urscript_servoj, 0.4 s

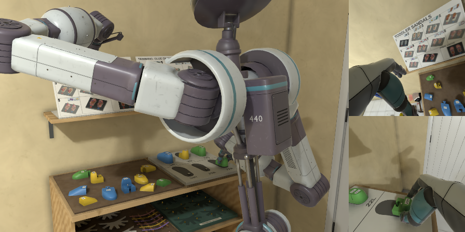R joints -11 22 22 122 -16 -85 110, 412 -621 55, 52 -20 -83, -34 -94 1, 23, tips 22 28 153, 22 86 155, 9 56 78. L joints 119 41 -89 113 73 -86 73, 649 67 520, 0 0 -100, -100 0 0, 119, tips 22 14 152, 30 -130 154, 6 -130 154. Torso joints 557. Camera -485 877 688, 63 -75 -22, -77 -64 0
servoj([-0.1916, 0.3779, 0.3805, 2.1276, -0.2874, -1.4888, 1.9255]) # right
rq_move(207) # right
set_thumb([0.022, 0.028, 0.153]) # right
set_index([0.022, 0.086, 0.155]) # right
set_middle([0.009, 0.056, 0.078]) # right
servoj([2.0688, 0.7139, -1.5448, 1.9760, 1.2827, -1.5000, 1.2697]) # left
rq_move(0) # left
set_thumb([0.022, 0.014, 0.152]) # left
set_index([0.030, -0.130, 0.154]) # left
set_middle([0.006, -0.130, 0.154]) # left
set_torso([0.557])

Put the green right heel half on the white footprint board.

servoj([-0.1928, 0.3712, 0.3767, 2.1138, -0.2951, -1.4725, 1.9311]) # right
rq_move(240) # right
set_thumb([0.025, 0.053, 0.147]) # right
set_index([0.025, 0.062, 0.148]) # right
